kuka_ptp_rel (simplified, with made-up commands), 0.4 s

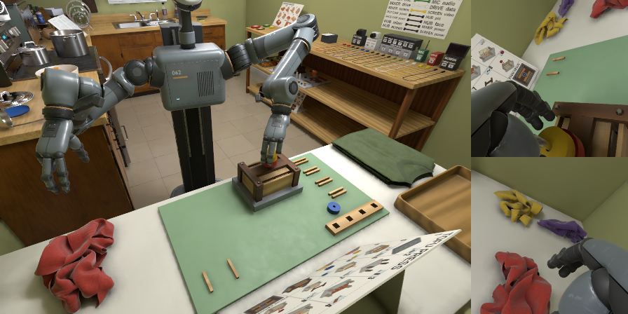R joints 24 60 3 117 46 -101 42, 558 -402 253, 0 0 -100, 94 -34 0, 96, tips 16 -12 122, 29 106 123, 6 107 124, -13 40 66. L joints 118 87 -124 130 79 -30 37, 543 169 172, 1 -1 -100, -82 57 -1, 69, tips 17 -4 124, 27 -89 125, 6 -89 125, -13 -41 63. Torso joints 615. Camera 1155 -154 672, -76 25 -60, 31 95 0

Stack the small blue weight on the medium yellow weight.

L: PTP_REL {A1 0.58, A2 0.26, A3 0.40, A4 0.01, A5 1.37, A6 -0.64, A7 -0.88}
L: GRIP(68.6)
